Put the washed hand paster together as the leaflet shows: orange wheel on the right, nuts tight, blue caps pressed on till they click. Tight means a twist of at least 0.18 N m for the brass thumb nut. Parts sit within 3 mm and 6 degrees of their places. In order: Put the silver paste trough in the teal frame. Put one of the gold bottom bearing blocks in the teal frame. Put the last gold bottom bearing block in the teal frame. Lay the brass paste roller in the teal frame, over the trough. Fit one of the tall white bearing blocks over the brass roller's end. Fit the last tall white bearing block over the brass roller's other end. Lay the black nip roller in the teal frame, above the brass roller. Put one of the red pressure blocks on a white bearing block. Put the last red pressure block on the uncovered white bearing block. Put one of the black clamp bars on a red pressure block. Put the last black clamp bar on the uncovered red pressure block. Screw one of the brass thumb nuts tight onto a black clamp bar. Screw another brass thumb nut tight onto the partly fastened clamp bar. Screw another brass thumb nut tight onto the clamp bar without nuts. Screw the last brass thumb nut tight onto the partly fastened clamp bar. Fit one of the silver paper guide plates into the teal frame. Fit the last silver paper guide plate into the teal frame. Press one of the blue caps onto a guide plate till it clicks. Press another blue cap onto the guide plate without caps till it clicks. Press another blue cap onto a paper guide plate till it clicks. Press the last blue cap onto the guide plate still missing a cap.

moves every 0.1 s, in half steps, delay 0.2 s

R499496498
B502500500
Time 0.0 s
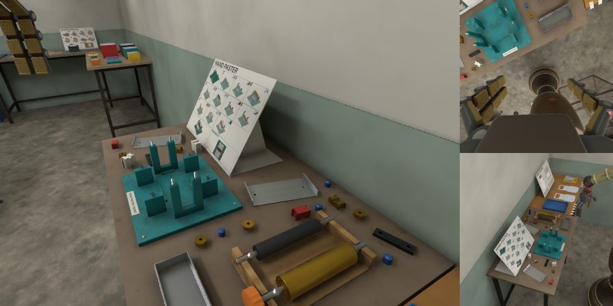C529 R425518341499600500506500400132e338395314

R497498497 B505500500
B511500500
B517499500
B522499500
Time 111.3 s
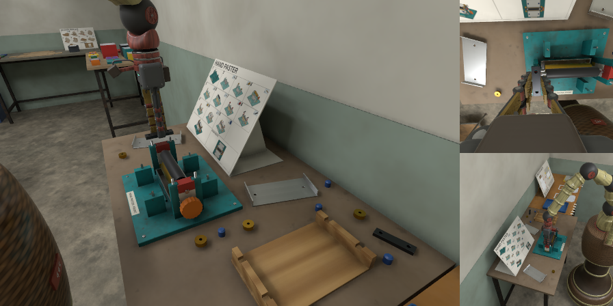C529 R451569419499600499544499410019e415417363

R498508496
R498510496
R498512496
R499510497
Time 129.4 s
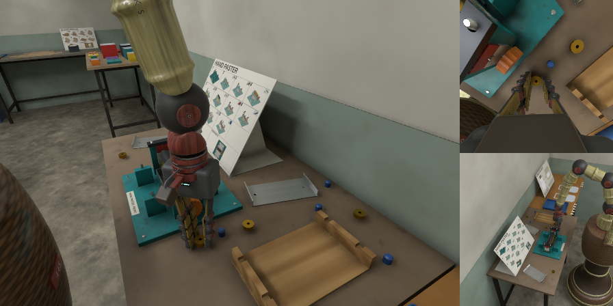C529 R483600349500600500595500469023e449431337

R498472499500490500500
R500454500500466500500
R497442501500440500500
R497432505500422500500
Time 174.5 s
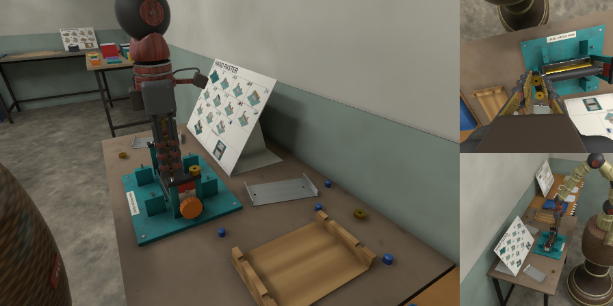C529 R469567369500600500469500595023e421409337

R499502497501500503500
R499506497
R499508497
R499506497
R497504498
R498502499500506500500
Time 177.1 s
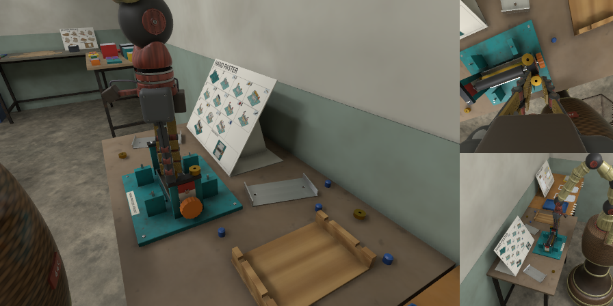C529 R468570368499600500504500400022e423411338

R500498496498610499500
R500498496498610499500
R500498496497610501500
R500498496499610502500
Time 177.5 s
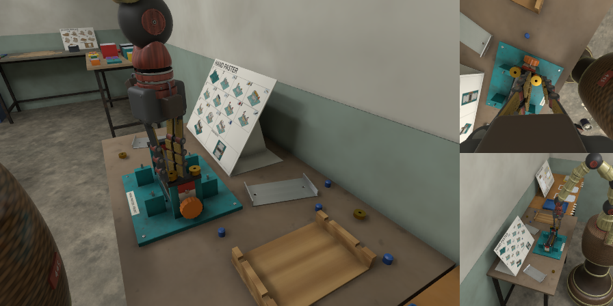C529 R468570368499600500430499429022e423411338

R499498497499610502500
R499498497497610501500
R499498497497610501500
R499498497499602502510
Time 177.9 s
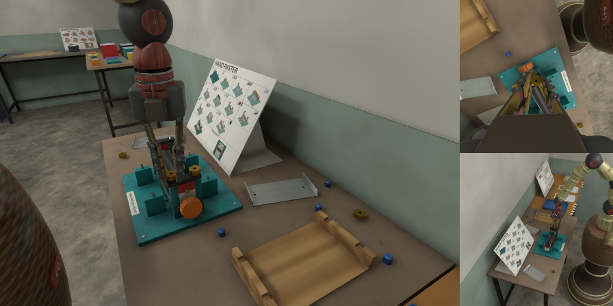C529 R468570369499600501400499504022e423411338

R499498497500564500509
hold
hold
hold
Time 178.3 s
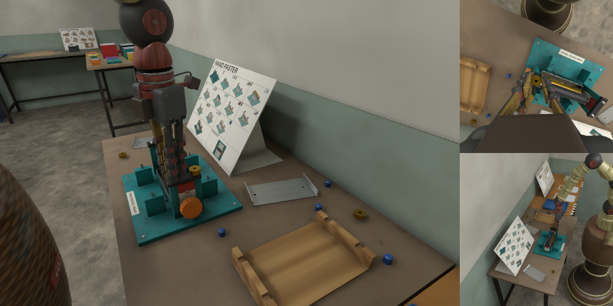C529 R469570369499600500425499566022e424411338

R498496496500500500500
hold
hold
hold
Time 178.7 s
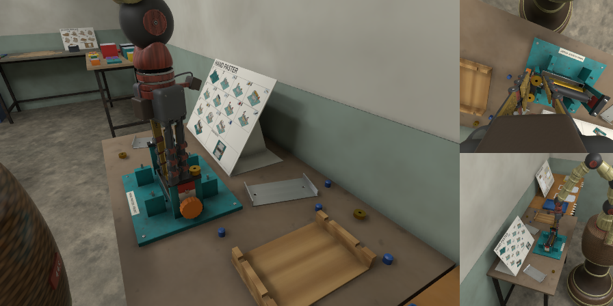C529 R469570368499600500426499567032e424411338

R499498497500454500500
R499498497500408500500
R499496497500392500500
R498496496502390501500
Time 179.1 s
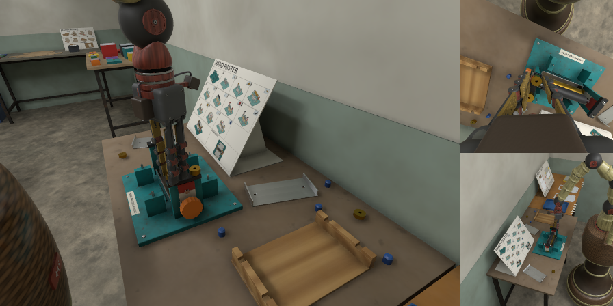C529 R469570368499600500418499557032e424411338

R498496496502390501500
R499498497503390499500
R501498498501390498500
R499496497500392500500
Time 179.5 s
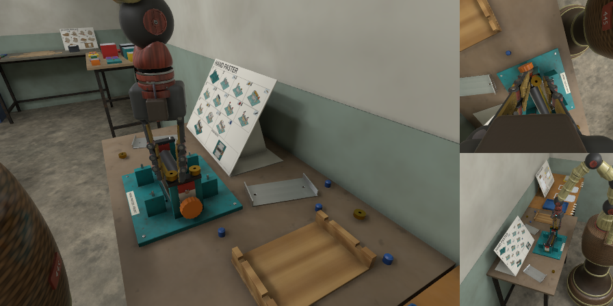C529 R468570368498600500402498478032e424411338

R499496497500392500500
R499498497502390501500
R499498497502390501500
R501496498501390498500
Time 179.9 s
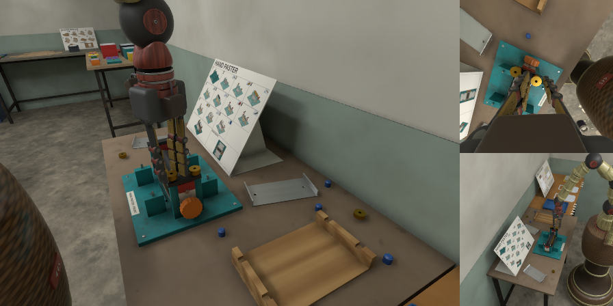C529 R469570368499600500449499414032e423411338

R501496498501390498500
R499496497500390500500
R499498497502392501500
R499498497502392501500
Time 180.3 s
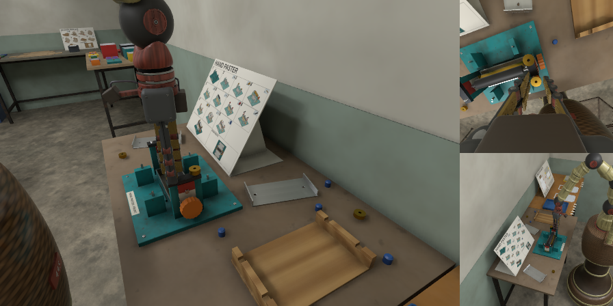C529 R469570368499600500529500404032e423411338

R499498497501390498500
R498496499501390498500
R498496499500390500500
R500496500500390500500
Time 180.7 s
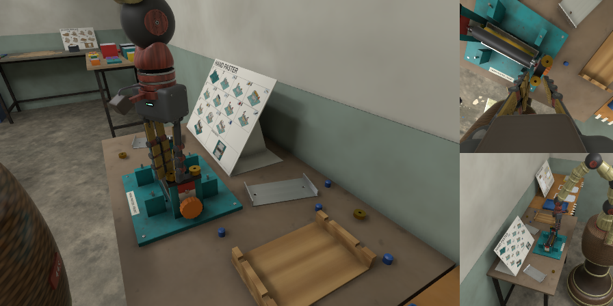C529 R469570368499600500590501456032e424411338

R500498500502390501500
R498498499503392499500
R498496496503392499500
R498496496501390498500
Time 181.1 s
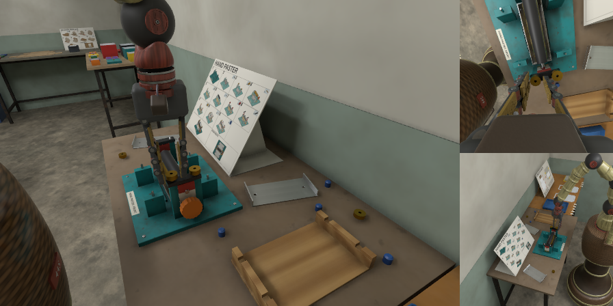C529 R469570369498600500593502536032e424411338

R497498498501390498500
R498498499500390500500
R499496497500390500500
R499496497500398500500
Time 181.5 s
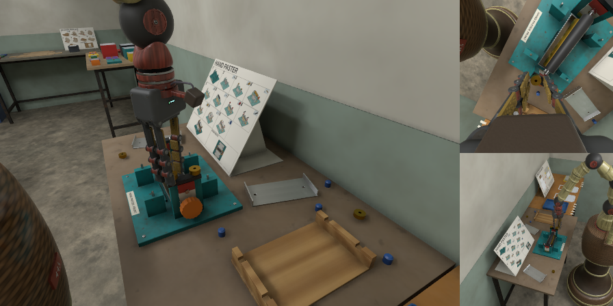C529 R469570369499600500537500593032e423411338

R498498496502436501500
hold
hold
R498496499501500498481
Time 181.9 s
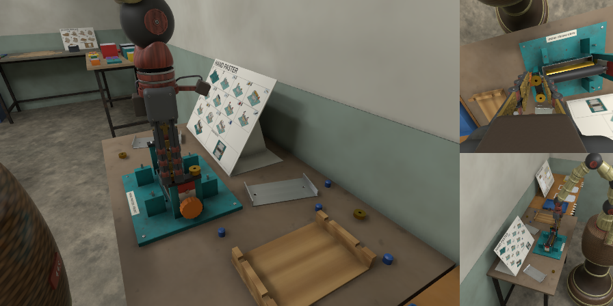C529 R469570369498600500470500595032e423411338

hold
hold
hold
hold
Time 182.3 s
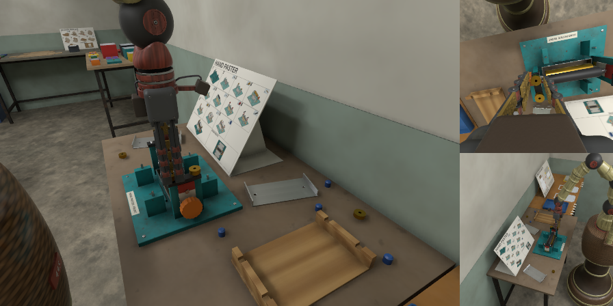C529 R469570369499600500469499595032e423411338

hold
hold
hold
hold
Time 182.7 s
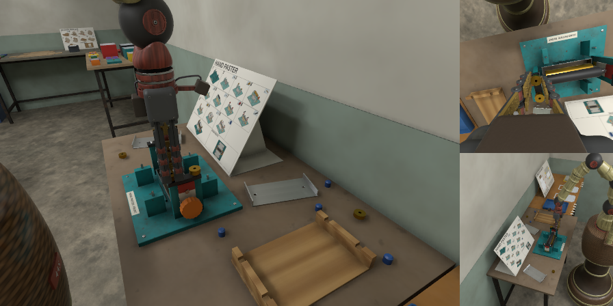C529 R469570369499600500469499595023e423411338

hold
R499496497500508500500
R499498497500546500500
R499498497499588502500
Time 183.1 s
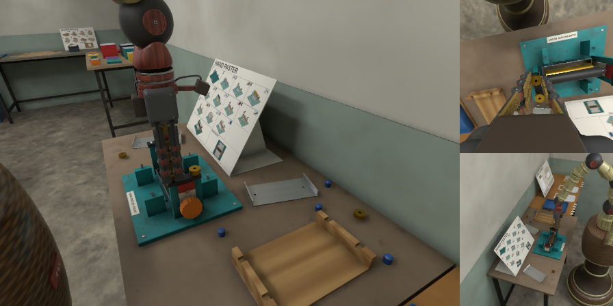C529 R469570369499600500469499595023e423411338

R499498497499606502500
R499498497497608501500
R499498497497610501500
R499498497500610500500
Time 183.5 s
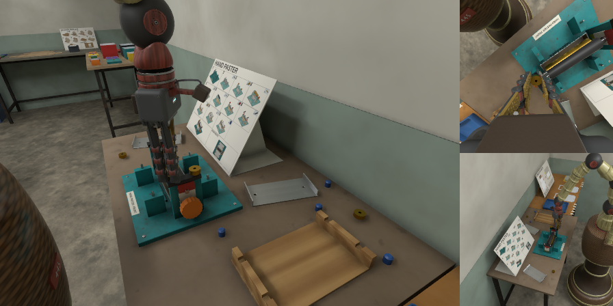C529 R469570369498600501522500598023e423411338

R499498497500610500500
R501498498499610502500
R501498498499610502500
R501498498499610502500
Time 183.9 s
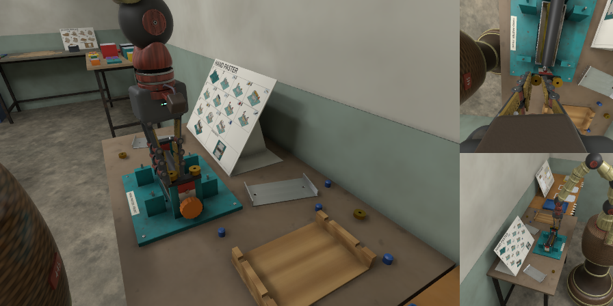C529 R469570368499600500587501550023e423411338

R501498498500610500500
R501498498500610500500
R501498498500610500500
R501498498500610500500
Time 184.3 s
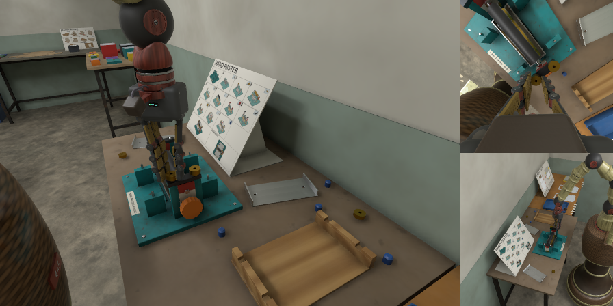C529 R469570368499600500596501471023e424411338

R501498498500608500500
R501498498500608500500
R501498498500610500500
R501498498498610499500
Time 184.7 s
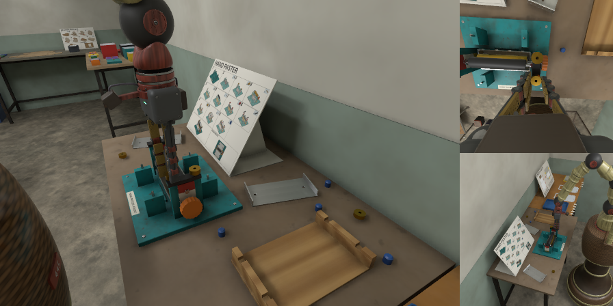C529 R469570368498600500544501410023e424411338

R501498498498610499500
R501498498498610499500
R501496498498610499500
R502496497498610499500
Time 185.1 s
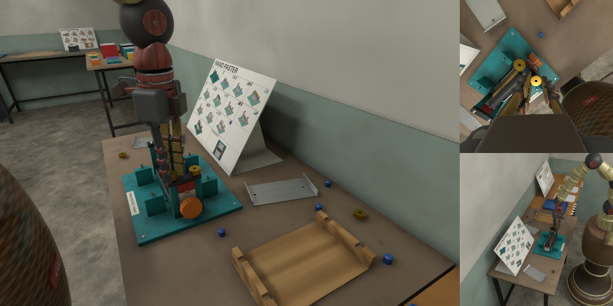C529 R468570368498600500464499407023e424411338

R500496496498610499500
R499496497500610500500
R499496497500610500500
R499496497497610501500
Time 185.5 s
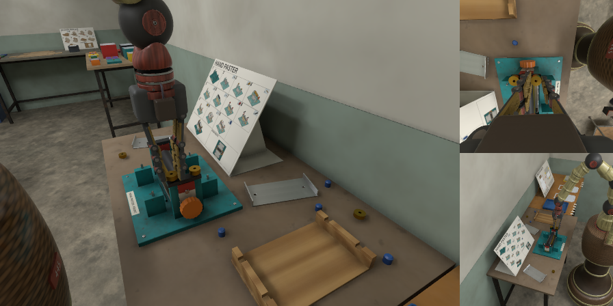C529 R468570368499600500407499463023e424411338

R499496497497610501500
R499496497500602500510
R499496497500564500509
R499496497500524500500
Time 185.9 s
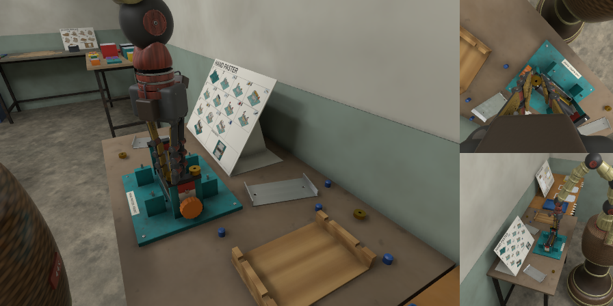C529 R468570369499600500410499543023e424411339

hold
hold
hold
R499498497
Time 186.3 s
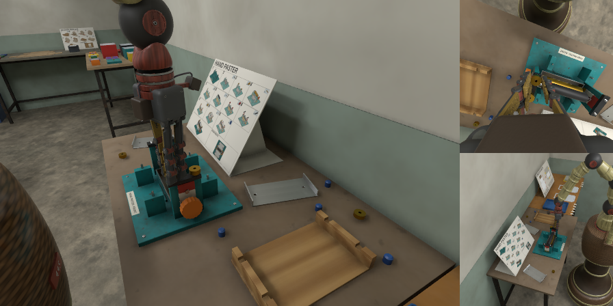C529 R469570369499600500426499567025e424411338

hold
hold
hold
R498496496500454500500
R498496496500408500500
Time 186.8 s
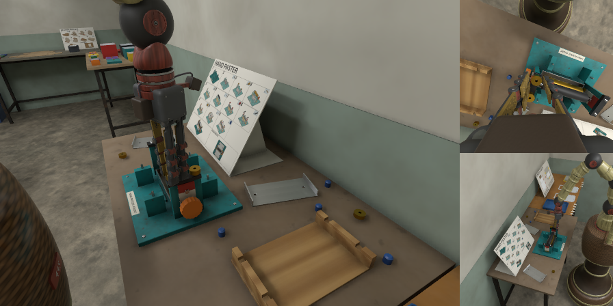C529 R469570369499600500426499567032e424411338

R499498497500392500500
R499498497503390499500
R499498497503390499500
R499496497500390500500
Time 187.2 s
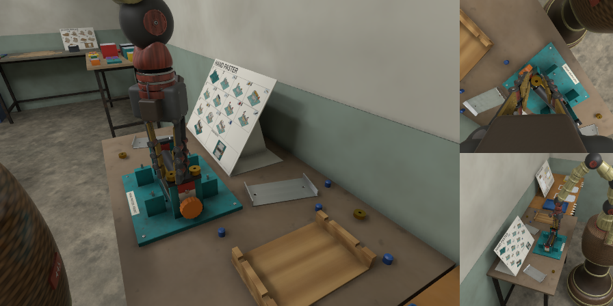C529 R469570368499600500400499509032e424411339

R499496497500390500500
R499496497500390500500
R499498497502392501500
R499498497502392501500
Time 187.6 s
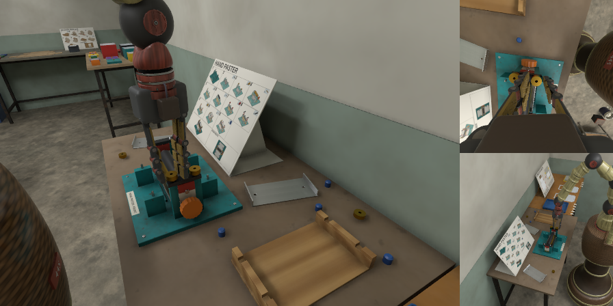C529 R469570368499600500426499433032e424411338

R500496496501390498500
R499496497501390498500
R499496497502390501500
R501498498502390501500
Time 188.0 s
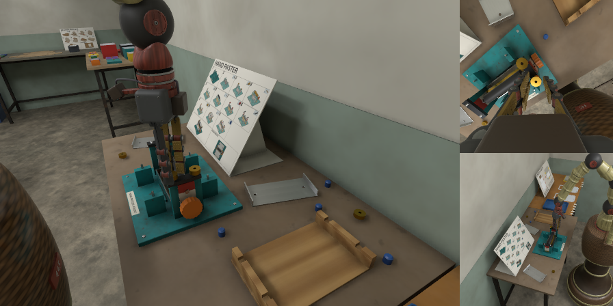C529 R469570368499600500498500400032e424411338

R501498498501390498500
R498498499501392498500
R498496499500392500500
R498496499500390500500
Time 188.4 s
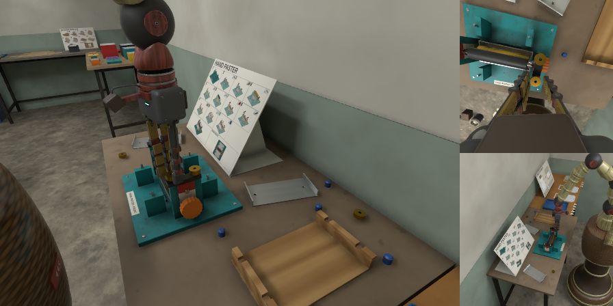C529 R469570368499600500572501431032e424411338

R499496497501390498500
R499498497503390499500
R498498499502390501500
R498498499500390500500
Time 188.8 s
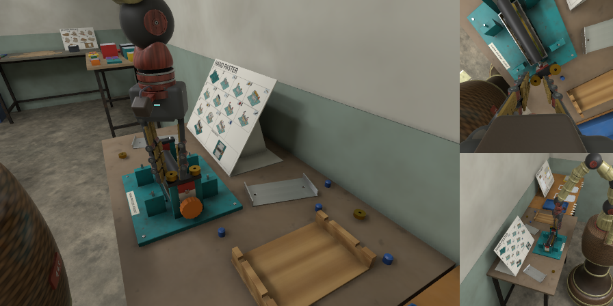C529 R469570368499600500600501506032e423411338

R498496499501392498500
R498496499501392498500
R498496496500390500500
R498498496500390500500
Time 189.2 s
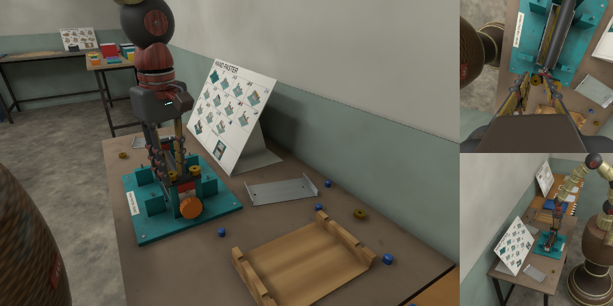C529 R469570369499600500564501577032e423411338

R499498497502390501500
R498496499502398501500
R498496499501436498500
R498498496501478498500
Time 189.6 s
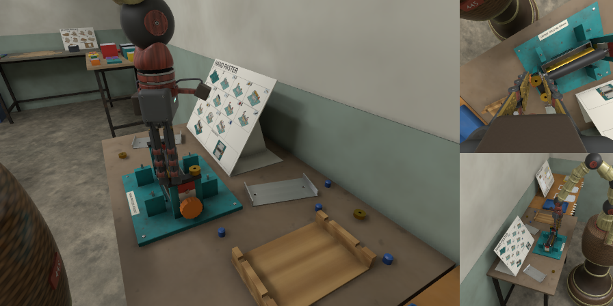C529 R469570369498600500487500599032e423411338

R498498496
R499496497500500500481
hold
hold
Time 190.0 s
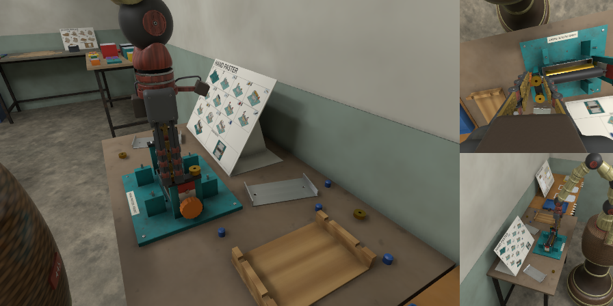C529 R469570369499600500469500595032e423411338

hold
hold
hold
hold
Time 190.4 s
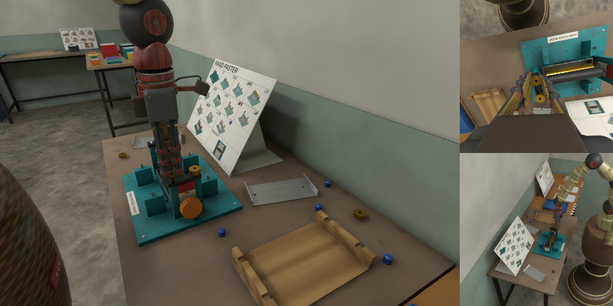C529 R469570368499600500469500595024e423411338

hold
hold
hold
R499496497502508501500
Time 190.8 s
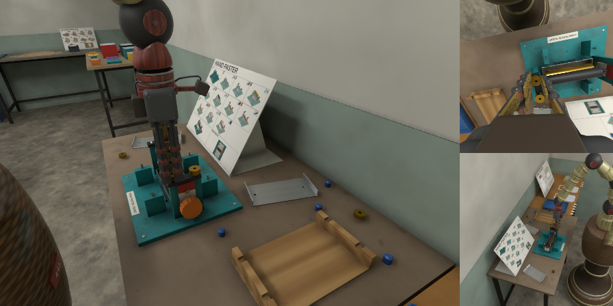C529 R469570369499600500469500595023e423411338

R499496497500546500500
R501496498500586500500
R501496498500606500500
R501496498500610500500
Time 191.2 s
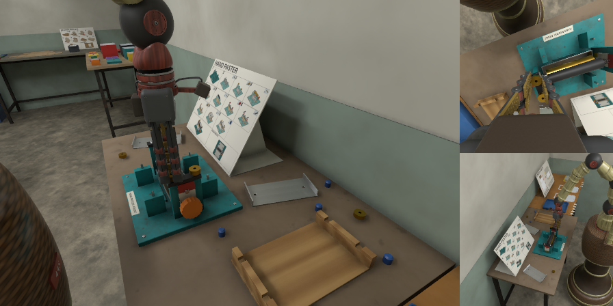C529 R469570369499600500492500600023e423411338

R501496498500610500500
R501496498498610499500
R501496498497610501500
R501496498499608502500
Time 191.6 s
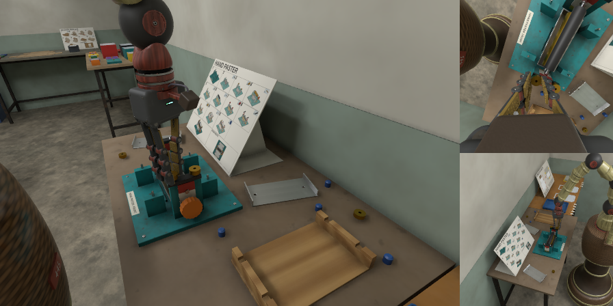C529 R469570368499600500567500574023e423411338

R502496497500610500500
R502496497500610500500
R502496497500610500500
R502496497500610500500
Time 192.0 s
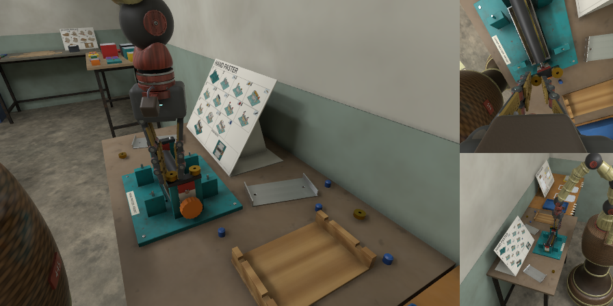C529 R469570368499600500600501501023e424411338

R502498497500608500500
R500498496500608500500
R500496496500610500500
R500496496500610500500
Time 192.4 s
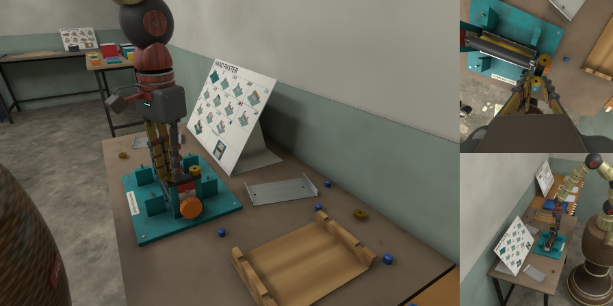C529 R469570368499600500569501428023e424411338

R500496496497610501500
R499496497497610501500
R499496497498610499500
R499496497498610499500
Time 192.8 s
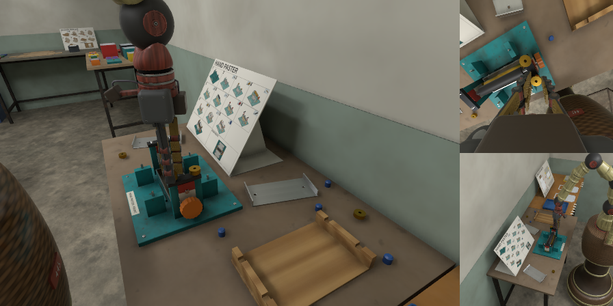C529 R469571368498600500494500400022e424411338

R499496497498610499500
R499496497498610499500
R499496497499608502500
R499496497499608502500
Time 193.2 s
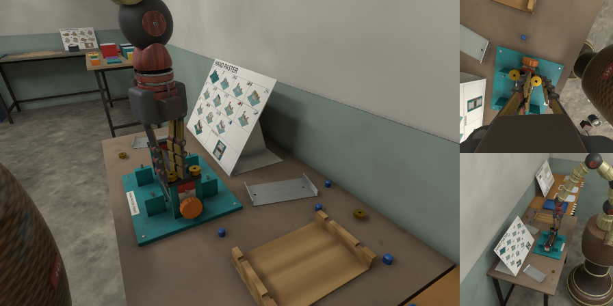C529 R468571368499600500422499437022e424411338

R499496497500610500500
R499496497498610499500
R501496498497610501500
R501496498499602502510
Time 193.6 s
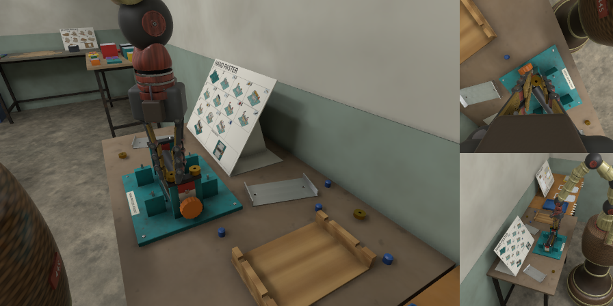C529 R468571368499600500401499514022e424411338

R501496498500564500509
hold
hold
R499496497501500498500
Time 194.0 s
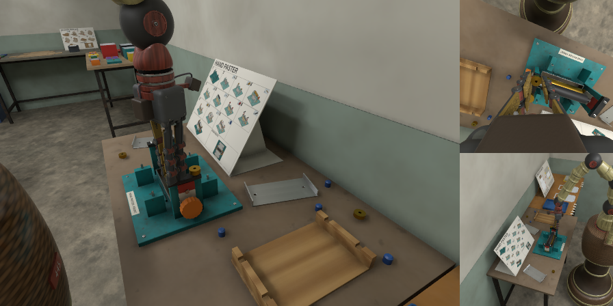C529 R468571368498600500426499567022e424411339

hold
hold
hold
R498498499
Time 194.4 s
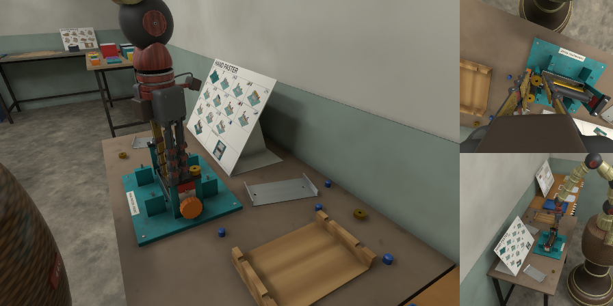C529 R469570368499600500426499567032e424411338

hold
hold
hold
R498496496500454500500
R498496496500408500500
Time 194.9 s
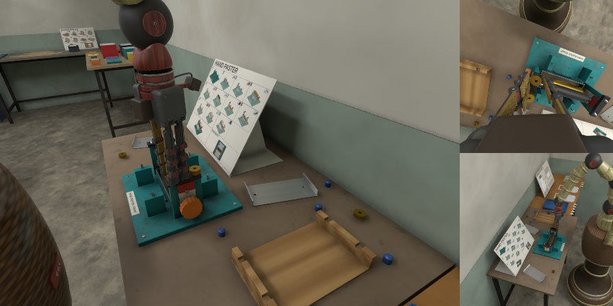C529 R469571369499600500426499567032e424411339

R499498497500392500500
R499498497500392500500
R499496497502390501500
R500496496502390501500
